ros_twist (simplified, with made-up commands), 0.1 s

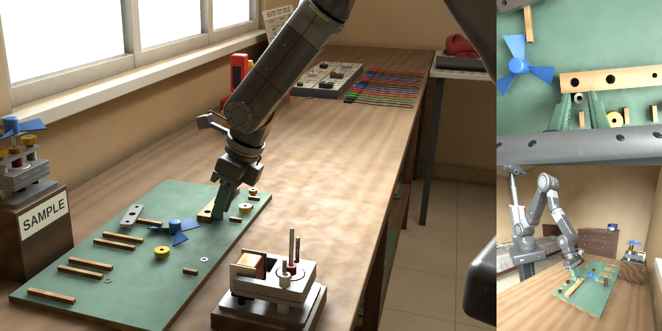R 619 134 36, 32 12 -94, 34 -94 0, 23. Base. Camera -18 809 466, 61 -72 -35, -76 -65 0

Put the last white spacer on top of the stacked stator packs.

twist: {linear: {x: 0.000, y: 0.000, z: 0.000}, angular: {x: 0.02, y: -0.02, z: 0.00}}
gripper: {position: 0.000}
cmd_vel: {linear: {x: 0.000, y: 0.000}, angular: {z: 0.00}}
